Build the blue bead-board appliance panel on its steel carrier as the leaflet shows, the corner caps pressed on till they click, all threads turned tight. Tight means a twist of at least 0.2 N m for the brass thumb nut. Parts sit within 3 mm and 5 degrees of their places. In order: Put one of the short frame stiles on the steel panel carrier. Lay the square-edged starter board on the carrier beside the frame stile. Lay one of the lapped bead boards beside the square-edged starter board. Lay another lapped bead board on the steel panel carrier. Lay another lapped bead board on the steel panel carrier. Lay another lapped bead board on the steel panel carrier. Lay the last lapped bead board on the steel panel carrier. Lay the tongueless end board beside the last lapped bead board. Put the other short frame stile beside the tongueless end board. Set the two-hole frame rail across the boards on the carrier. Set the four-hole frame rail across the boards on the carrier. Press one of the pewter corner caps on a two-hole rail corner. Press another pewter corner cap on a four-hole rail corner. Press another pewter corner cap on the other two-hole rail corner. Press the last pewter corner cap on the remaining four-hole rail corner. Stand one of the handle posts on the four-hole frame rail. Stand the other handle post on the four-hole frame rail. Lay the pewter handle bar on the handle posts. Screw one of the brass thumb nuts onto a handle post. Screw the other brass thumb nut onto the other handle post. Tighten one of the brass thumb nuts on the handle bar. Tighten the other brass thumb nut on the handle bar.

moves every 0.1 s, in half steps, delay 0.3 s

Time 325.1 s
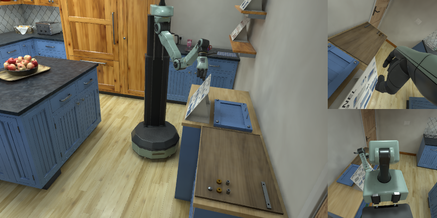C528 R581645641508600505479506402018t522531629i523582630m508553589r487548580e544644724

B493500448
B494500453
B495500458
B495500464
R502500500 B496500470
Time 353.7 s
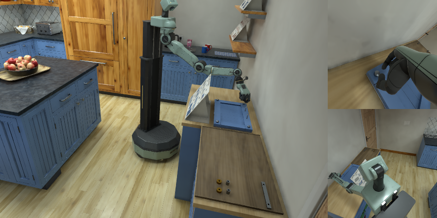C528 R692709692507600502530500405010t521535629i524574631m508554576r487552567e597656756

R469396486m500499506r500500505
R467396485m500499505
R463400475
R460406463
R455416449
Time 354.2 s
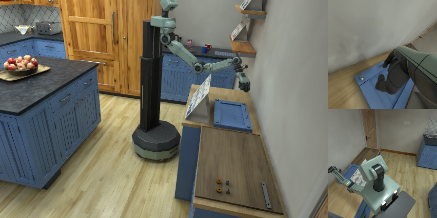C528 R683682689507600502530500405015t522533629i523580631m508553588r487548579e595657753

R452426438
R447440425
R447454417
R446470410
R446482407
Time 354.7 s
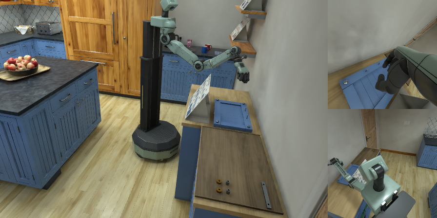C528 R671658676507600502531500405014t522533629i523580631m508552589r487548579e594649744

R445492405
R443496407
R435500415
R423500424
R411500439
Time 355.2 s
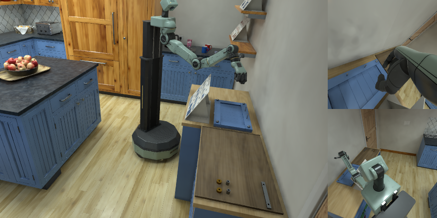C528 R656652650506600503531501405014t522533629i523580631m508552589r487548579e587641729

R404500455
R397500476
R395500495
R397500513
R395500526
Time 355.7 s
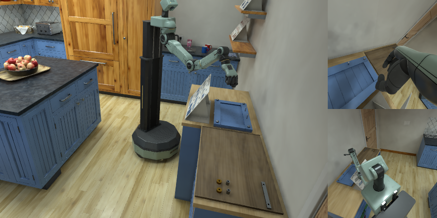C528 R632652633506600502531500405014t522533629i523580631m508552589r487548579e575642718

R395502534
R397506538
R400510538503500503500
R400514533
R401524529
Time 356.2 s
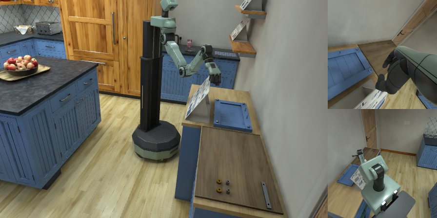C528 R603653639507600501530499405014t522533629i523580631m508552589r487548579e559657717

R402534524
R411546513
R425556502
R446556494
R467546493
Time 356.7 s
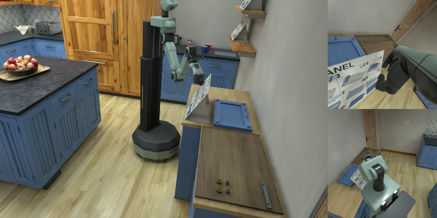C528 R575659647506600501530499405014t522533629i523580631m508552589r487548579e544671721

R484526496
hold
R499500499
hold
hold
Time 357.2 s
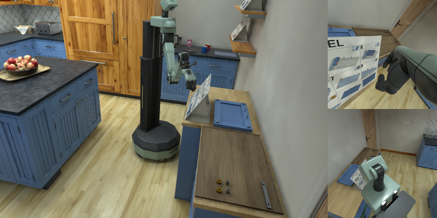C528 R565670646506600502531500405014t522533629i523580631m508552589r487548579e534678726

B500500497
B499500491
B498500483
B497500476
B496500470
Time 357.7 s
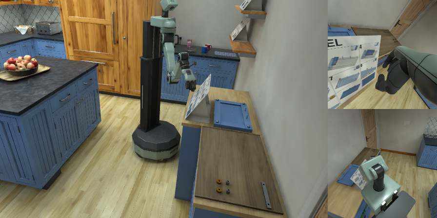C528 R564670645506600502530501405014t522533629i523580631m508552589r487548579e534678726

R497500500 B496500465
B496500459
B495500453
B494500448
R497498500 B493500445
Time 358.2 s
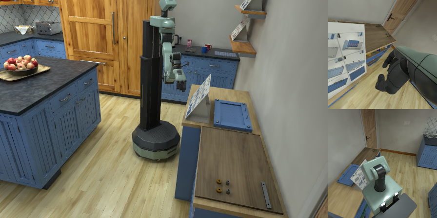C528 R541670641506600502517501402014t522533629i523580631m508552589r487548579e522678724

R497498501500502500500 B493500441
B493500438
B493500435
B492500434
B492500433
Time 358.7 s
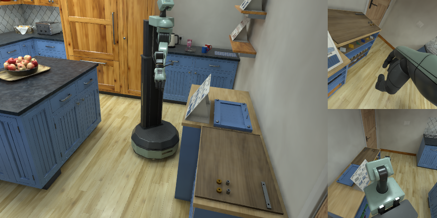C528 R505670639506600500497501400014t522533629i523580631m508552589r487548579e505678724

B492500432
B492500432
B492500434
B492500436
B493500438
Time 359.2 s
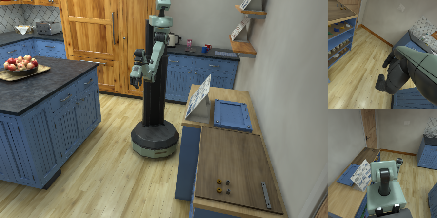C528 R459670647506600499472501404014t522533629i523580631m508552589r487548579e481678729

B493500440
B493500445
B494500449
B495500454
B495500459
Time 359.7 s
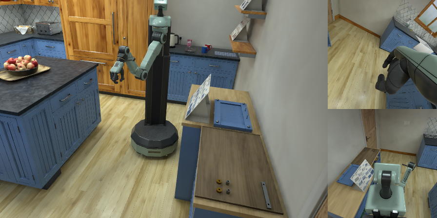C528 R420670665506600497450501413014t522533629i523580631m508552589r487548579e460678740

B496500465
R502500500 B497500472
B497500479
R503500497 B498500485
B499500491
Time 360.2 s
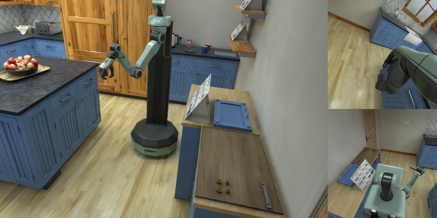C528 R397670682505600496437501423014t522533629i523580631m508552589r487548579e448678750

hold
B503500500
R502500500 B508500501
R501502498500498500500 B513500502
R499502496 B517500502
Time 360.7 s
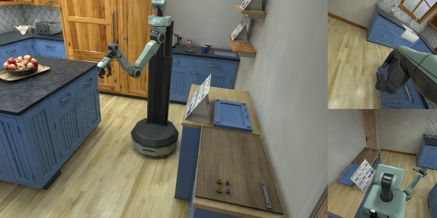C528 R391670687505600496434501425014t522533629i523580631m508552589r487548579e444678754

B521500502
B526500502
B530500502
B534500502
B538500502
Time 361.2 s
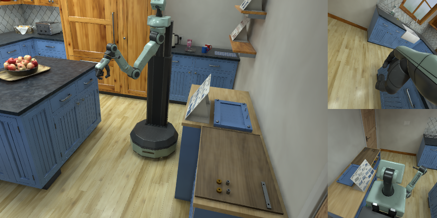C528 R390670678505600496434500425014t522533629i523580631m508552589r487548579e443678746

B542500501
B545500501
B548500501
B551500501
B554500500
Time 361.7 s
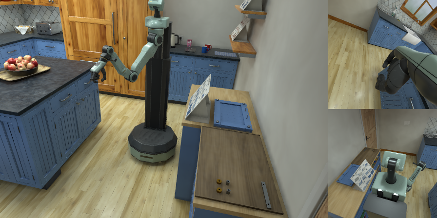C528 R386670657505600496434500425014t522533629i523580631m508552589r487548579e439678727

B557500500
B559500501
B561500501
B563500501
B564500500
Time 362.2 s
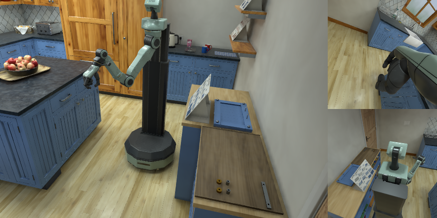C528 R380670628505600496435500424014t522533629i523580631m508552589r487548579e434678698

B564500500
B565500501
B566500501
B566500501
B565500501
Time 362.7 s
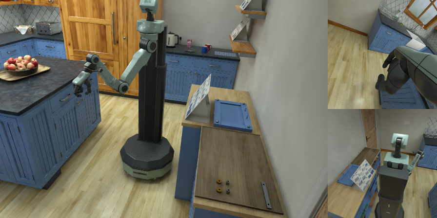C528 R374670593505600496435501424014t522533629i523580631m508552589r487548579e427678664

B565500501
B564500500
B563500500
B561500501
B560500501
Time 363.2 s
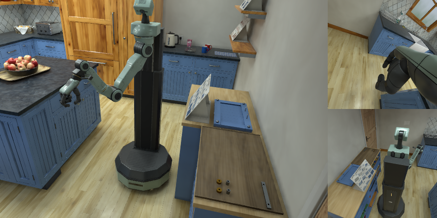C528 R367670553505600496435501424014t522533629i523580631m508552589r487548579e419678621

B557500500
B554500500
B552500501
B549500501
B546500500
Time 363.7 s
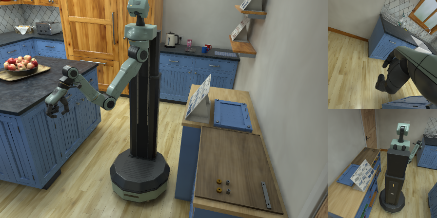C528 R362670524505600497435501424014t522533629i523580631m508552589r487548579e414678595

B543500500
B539500500
B535500500
B531500501
B527500501
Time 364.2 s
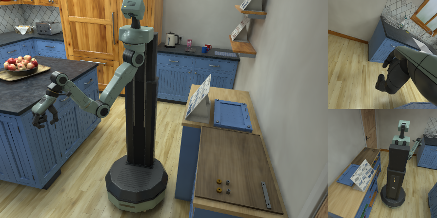C528 R357670498505600497435501424014t522533629i523580631m508552589r487548579e409678568

B522500500
B518500500
B514500500
B509500499
B504500499
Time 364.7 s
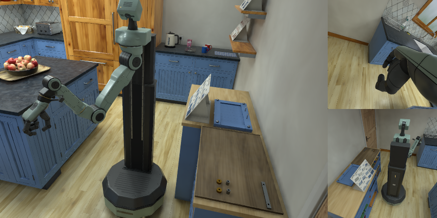C528 R354670482505600497435501424014t522533629i523580631m508552589r487548579e406678550

hold
hold
hold
hold
hold
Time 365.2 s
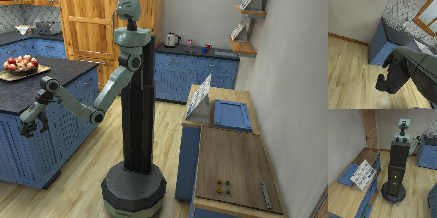C528 R354670480505600496435501424014t522533629i523580631m508552589r487548579e406678548

B501500502
B502500505
B504500511
B506500516
B509500522
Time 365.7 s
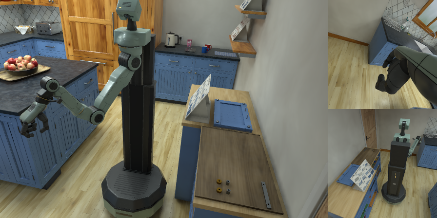C528 R354670479505600496436500423014t522533629i523580631m508552589r487548579e406678548

R502500498 B511500527
B513500531
B514500536
R502500500 B516501541
B518501545
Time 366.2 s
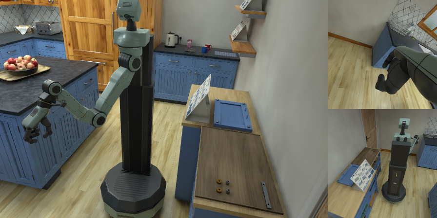C528 R366670465505600497443500418014t522533629i523580631m508552589r487548579e412678538

B520501547
B521501551
B522501555
R502500500 B524501558
B525502561
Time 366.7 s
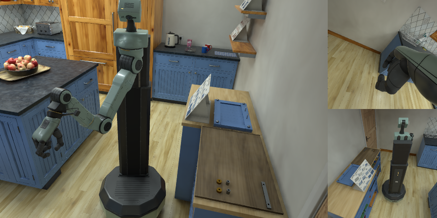C528 R390670444506600498456501410014t522533629i523580631m508552589r487548579e422678524

R502500498 B526502564
B527502564
B527502565
B528502567
B528502568
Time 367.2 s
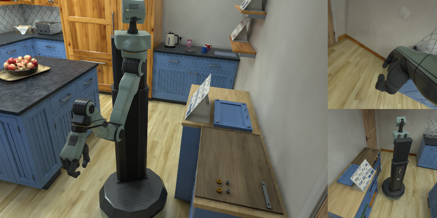C528 R432670419506600499478501402014t522533629i523580631m508552589r487548579e444678505

B528502569
B528502568
B528502568
B528502568
B528502566
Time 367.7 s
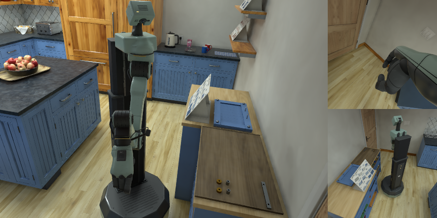C528 R484670403506600501505501400014t522533629i523580631m508552589r487548579e473678490

B527502564
B526502562
B525502560
B524502558
B523502555
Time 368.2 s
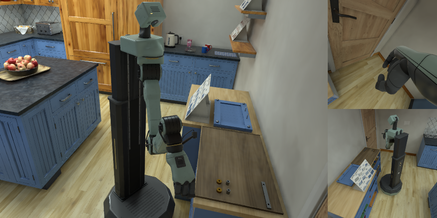C528 R538670402506600503530501405014t522533629i523580631m508552589r487548579e504678482

B521502551
B519501547
B518501544
B517501541
B515501537
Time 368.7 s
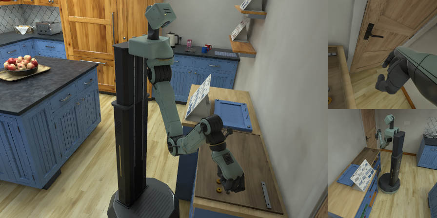C528 R585670412505600504551501414014t522533629i523580631m508552589r487548579e537678483

R500500500 B513501532
B511501528
R496498500 B509501522
B507501517
R497500499 B505501512
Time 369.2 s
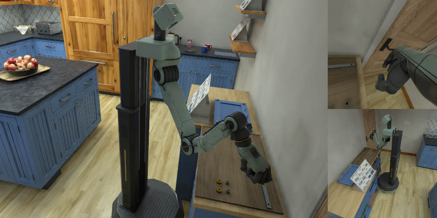C528 R609670422504600504562501421014t522533629i523580631m508552589r487548579e551678486

R499500498 B502501508
hold
hold
hold
hold
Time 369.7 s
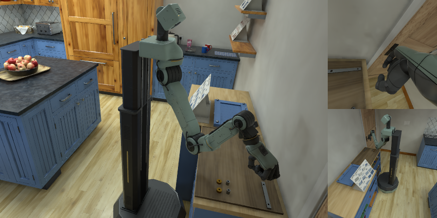C528 R617670427504600504565501424014t522533629i523580631m508552589r487548579e558678488

hold
hold
hold
R491514516 B500500500
R483530533499502498500
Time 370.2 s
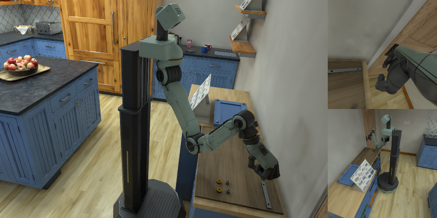C528 R617670427504600504566501425014t522533629i523580631m508552589r487548579e558678489

R475544546
R470552555497502499500
R466558561497502497500
R467560563499502496500
R468562565499502498500
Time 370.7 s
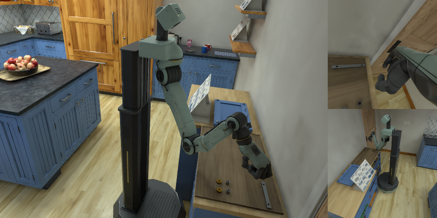C528 R613677435506600503565499424014t522533629i523580631m508552589r487548579e554685495

R467560563497504499500
R468556560
R470552555
R477542544500500500500
R482532531
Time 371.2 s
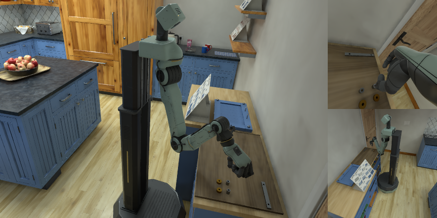C528 R604694452508600500562495422014t522533629i523580631m508552589r487548579e539699516

R491518516
R498506505502500499500
hold
hold
R503520503
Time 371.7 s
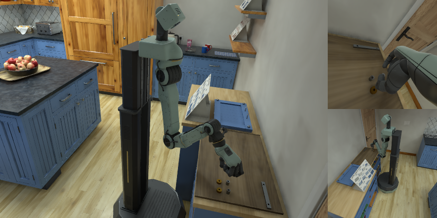C528 R599702461509600500562494422014t522533629i523580631m508552589r487548579e529704530

R507542506
R507556508
R504558505
R501554502
R500548500
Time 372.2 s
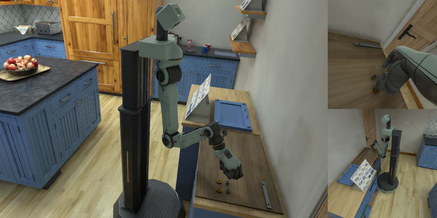C528 R600710462509600501562495422014t522533629i523580631m508552589r487548579e526705534

R500538500
R501528502
R500514500
R500504500
hold
